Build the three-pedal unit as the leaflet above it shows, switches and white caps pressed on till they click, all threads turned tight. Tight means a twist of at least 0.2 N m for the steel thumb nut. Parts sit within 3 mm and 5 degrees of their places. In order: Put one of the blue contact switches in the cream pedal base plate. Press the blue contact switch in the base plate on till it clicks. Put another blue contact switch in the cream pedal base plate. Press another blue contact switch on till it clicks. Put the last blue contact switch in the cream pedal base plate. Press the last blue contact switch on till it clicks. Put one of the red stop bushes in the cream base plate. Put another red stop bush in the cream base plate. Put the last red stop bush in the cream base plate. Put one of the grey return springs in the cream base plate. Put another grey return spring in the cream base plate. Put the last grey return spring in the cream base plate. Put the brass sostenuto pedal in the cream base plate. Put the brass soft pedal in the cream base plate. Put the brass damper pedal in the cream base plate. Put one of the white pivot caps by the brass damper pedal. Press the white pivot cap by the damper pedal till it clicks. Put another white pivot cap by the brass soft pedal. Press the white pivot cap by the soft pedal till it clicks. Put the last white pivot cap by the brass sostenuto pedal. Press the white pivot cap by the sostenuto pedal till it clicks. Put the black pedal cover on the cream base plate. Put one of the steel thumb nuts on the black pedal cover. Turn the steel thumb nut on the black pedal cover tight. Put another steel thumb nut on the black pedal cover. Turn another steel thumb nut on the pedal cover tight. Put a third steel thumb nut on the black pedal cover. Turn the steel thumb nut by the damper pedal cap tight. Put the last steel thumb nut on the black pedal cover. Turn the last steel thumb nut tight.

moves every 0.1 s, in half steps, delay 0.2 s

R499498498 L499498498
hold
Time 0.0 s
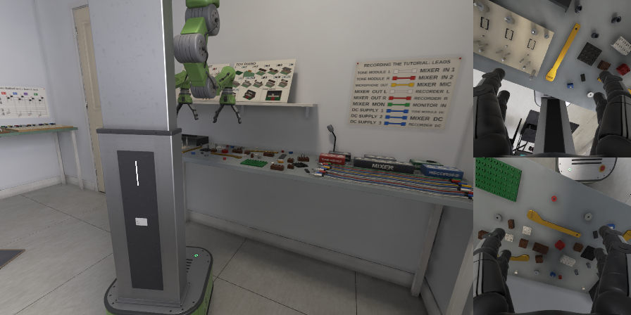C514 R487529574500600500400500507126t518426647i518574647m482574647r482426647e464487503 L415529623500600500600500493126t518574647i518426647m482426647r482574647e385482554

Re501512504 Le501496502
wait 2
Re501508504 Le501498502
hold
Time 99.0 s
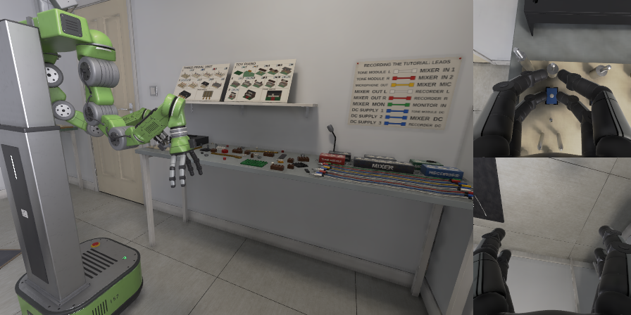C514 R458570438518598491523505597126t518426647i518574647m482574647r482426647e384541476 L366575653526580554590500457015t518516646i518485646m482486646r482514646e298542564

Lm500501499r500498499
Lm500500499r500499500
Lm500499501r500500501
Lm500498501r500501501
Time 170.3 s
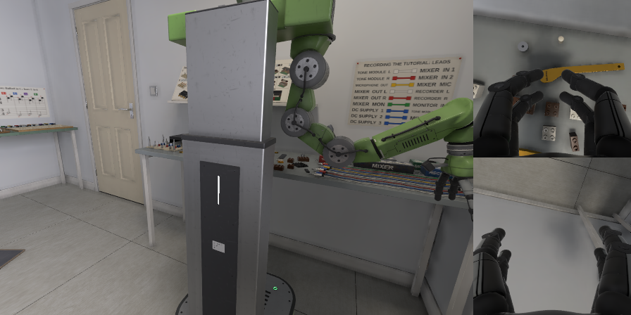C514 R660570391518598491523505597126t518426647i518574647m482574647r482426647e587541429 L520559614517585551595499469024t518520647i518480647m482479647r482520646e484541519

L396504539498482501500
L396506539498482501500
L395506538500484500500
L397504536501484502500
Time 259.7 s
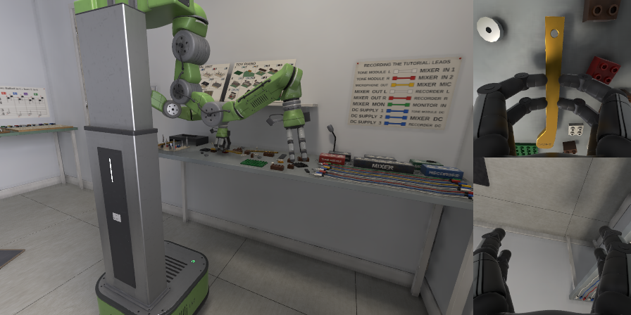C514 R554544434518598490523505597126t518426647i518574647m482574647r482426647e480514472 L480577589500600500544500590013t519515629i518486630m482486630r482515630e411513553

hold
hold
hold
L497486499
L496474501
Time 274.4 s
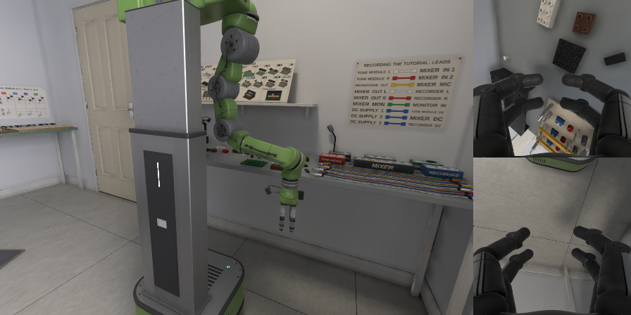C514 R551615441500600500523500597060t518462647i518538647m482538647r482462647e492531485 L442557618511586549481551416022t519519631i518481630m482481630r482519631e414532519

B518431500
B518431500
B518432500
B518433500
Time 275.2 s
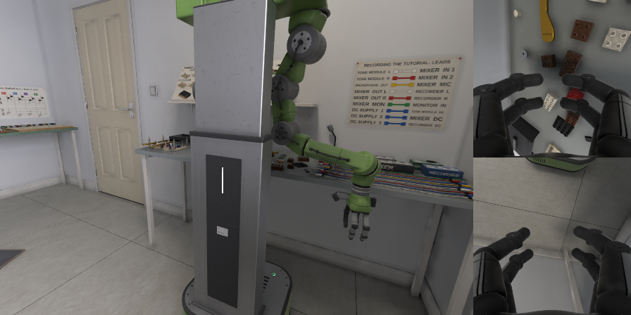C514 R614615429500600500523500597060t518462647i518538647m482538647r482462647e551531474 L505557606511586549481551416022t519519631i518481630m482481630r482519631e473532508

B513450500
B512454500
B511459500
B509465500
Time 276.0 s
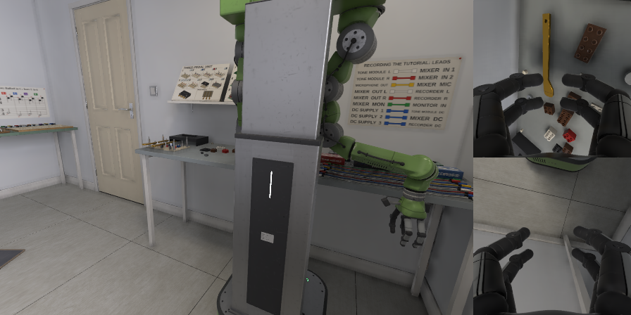C514 R652615422500600500522500597060t518462647i518538647m482538647r482462647e591531466 L543557599511586549481551416022t519519631i518481630m482481630r482519631e513532500

hold
hold
hold
hold
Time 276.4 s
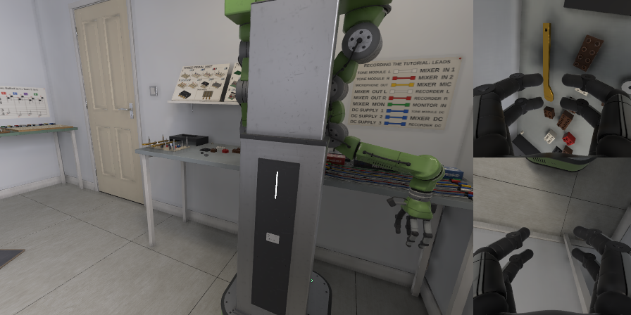C514 R656615421500600500522500597060t518462647i518538647m482538647r482462647e596531465 L546557598511586549481551416022t519519631i518481630m482481630r482519631e518532499

hold
hold
L503504505t500503500i500497501m500497501r500503500
L507510514
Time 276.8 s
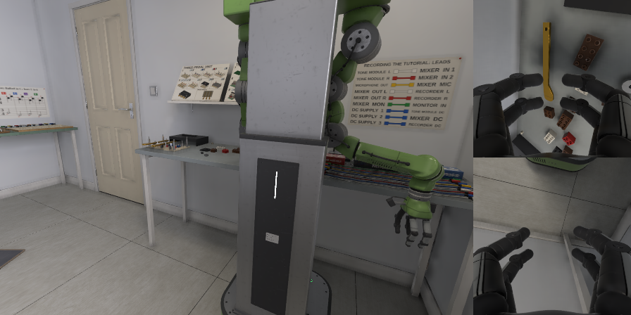C514 R655615421500600500522500597060t518462647i518538647m482538647r482462647e596531465 L545557598511586549481551416022t519519631i518481630m482481630r482519631e518532499

L513518530m500498500
L519528543i500499500
L525534551508500497500
L527536554515500497500
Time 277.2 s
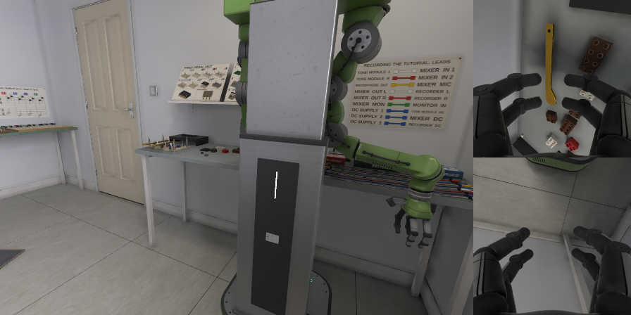C514 R655615421500600500522500597060t518462647i518538647m482538647r482462647e596531465 L548560603511586549481551416028t519522631i518478631m482478631r482522631e518532502

L528536551515500497500
L525536548512500497500
L520534540506502498500
L514532527498502501500
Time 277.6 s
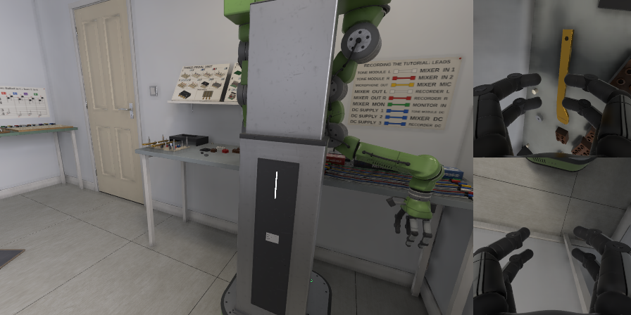C514 R655615421500600500522500597060t518462647i518538647m482538647r482462647e596531465 L554568615512582556482557420028t519522631i518478631m482478630r482522631e521533508

L506526513494500502500
L502520503491500501500
L499512498491500501500
L499504498491500501500
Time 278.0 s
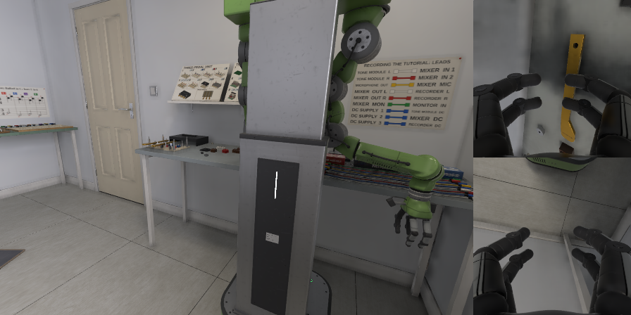C514 R655615421500600500522500597060t518462647i518538647m482538647r482462647e596531465 L556575620512583554482555419028t519522631i518478631m482478630r482522631e523533514

hold
hold
hold
hold
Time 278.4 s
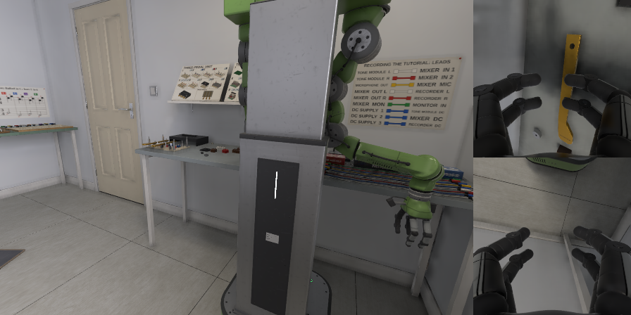C514 R655615421500600500522500597060t518462647i518538647m482538647r482462647e596531465 L556576620511586550481551416028t519522631i518478631m482478630r482522631e524532516

hold
hold
L496498498
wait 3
L501496497504500499500
L499490498509500499500
L486474500515500497500
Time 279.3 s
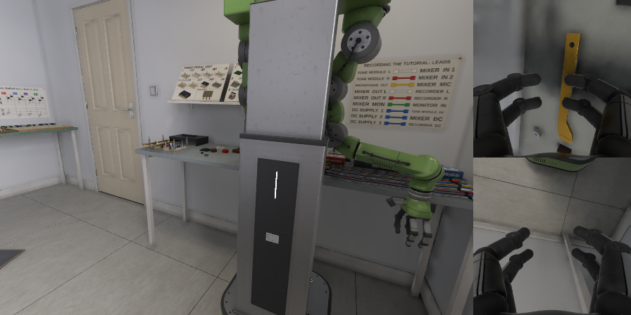C514 R655615421500600500522500597060t518462647i518538647m482538647r482462647e596531465 L556576619511586550481551416028t519522631i518478631m482478630r482522631e523532516

L471460503517502496500
L451470507508502497500
L435490508498502501500
L434506509492502503500
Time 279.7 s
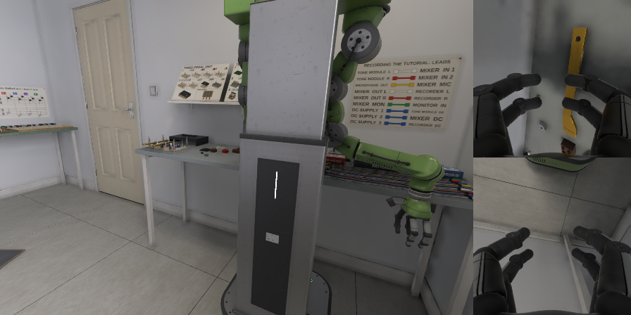C514 R655615421500600500522500597060t518462647i518538647m482538647r482462647e596531465 L553571620513581557482559421028t519522631i518478631m482478630r482522631e522533512

L441514509489502502500
L463520506489500502500
L486522500488500503500
L497518499491500504500
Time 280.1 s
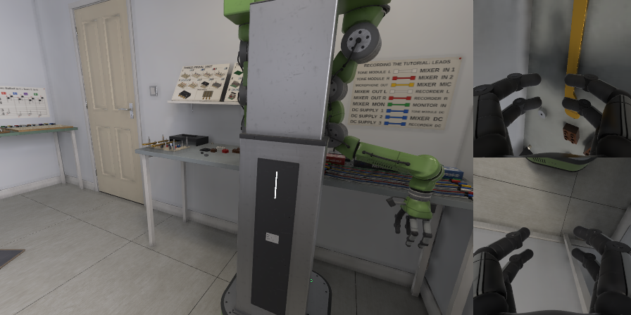C514 R655615421500600500522500597060t518462647i518538647m482538647r482462647e596531465 L540571622514583554480556419028t519522631i518478631m482478630r482522631e520533514

L499512498492500503500
hold
L499500498
hold
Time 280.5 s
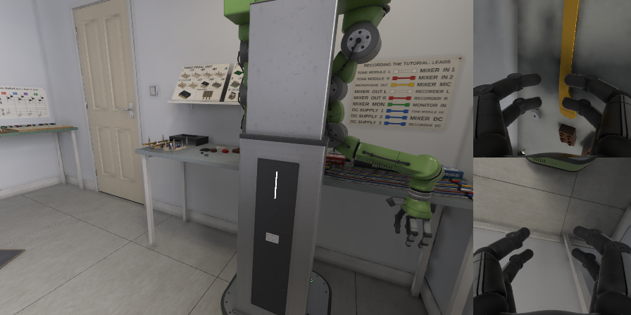C514 R655615421500600500522500597060t518462647i518538647m482538647r482462647e596531465 L538575622512587548479549416028t519522631i518478631m482478630r482522631e520532517

hold
L509498496
L518500495
L520510494491500501500
L517522496482500505500
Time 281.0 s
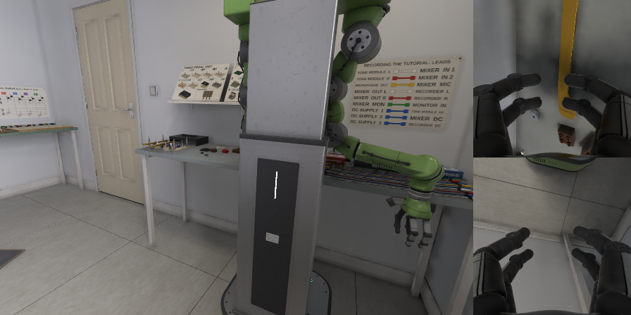C514 R655615421500600500522500597060t518462647i518538647m482538647r482462647e596531465 L539576622512587547479549415028t519522631i518478631m482478630r482522631e520532517

L509526499473500506500
L503526498467500508500
L500520500464498508500
L500514500464500508500
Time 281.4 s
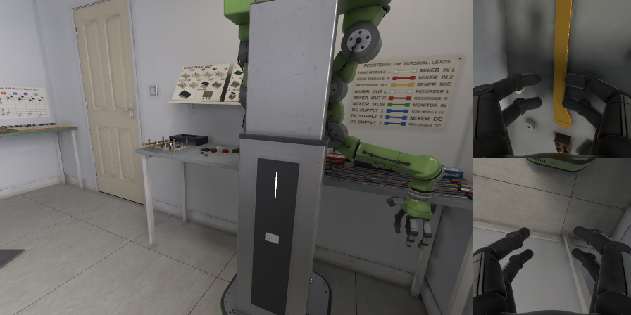C514 R655615421500600500522500597060t518462647i518538647m482538647r482462647e596531465 L542580621509593537477538410028t519522631i518478631m482478630r482522631e522531523

L499508498466500506500
L499504498468500507500
L499504498477500506500
L501504497488500503500
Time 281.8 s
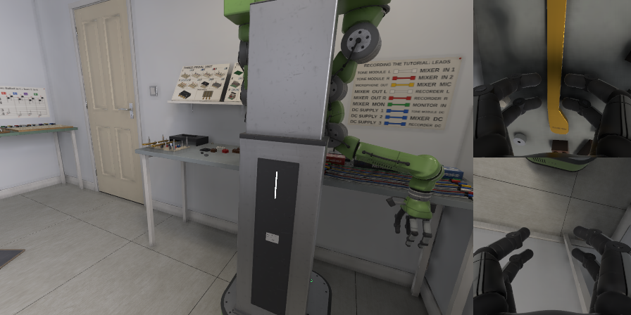C514 R655615421500600500522500597060t518462647i518538647m482538647r482462647e596531465 L542584620503599511476512404028t519522631i518478631m482478630r482522631e525525538

L499504496
L499500498498500501500
hold
hold
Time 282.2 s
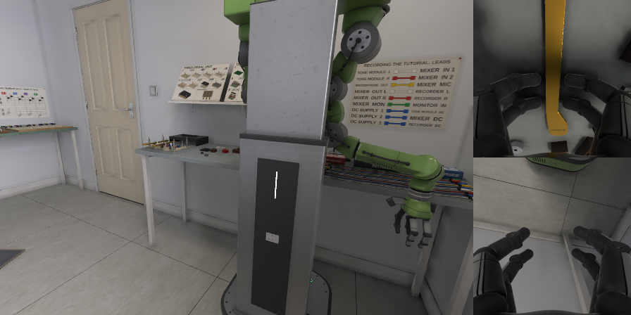C514 R655615421500600500522500597060t518462647i518538647m482538647r482462647e596531465 L542585620500600500476500403028t519522631i518478631m482478630r482522631e527521544

hold
Lt500494500i500505500m500505500r500495500
hold
Li500505500m500505500r500495500
Lt500497500i500505500m500505500r500495500
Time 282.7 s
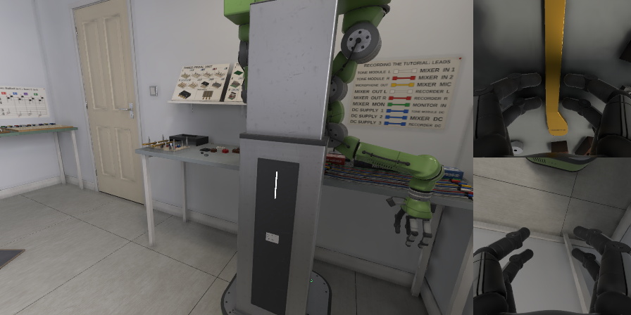C514 R655615421500600500522500597060t518462647i518538647m482538647r482462647e596531465 L542585620500600500476500403028t519522631i518478631m482478630r482522631e527520545

Li500505500m500505500r500495500
Lt500502500i500505500m500505500r500498500
Lt500499498i500505497m500505497r500494497
Lt500491494i500515490m500514491r500484490
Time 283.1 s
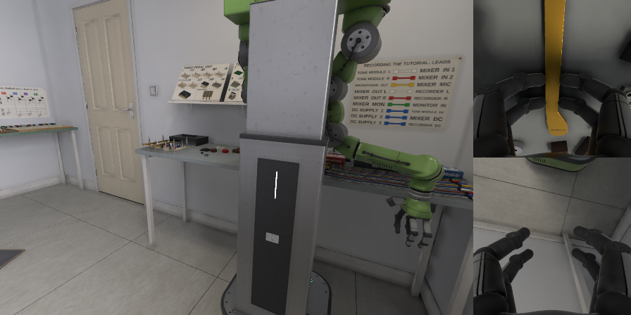C514 R655615421500600500522500597060t518462647i518538647m482538647r482462647e596531465 L542585620500600500476500403015t519516631i518485631m482485631r482516632e527521545

Lt500484490i500522484m500522484r500475483
Lt500484490i500524483m500523483r500474481
Lr500474482
hold
L499494498502500499500
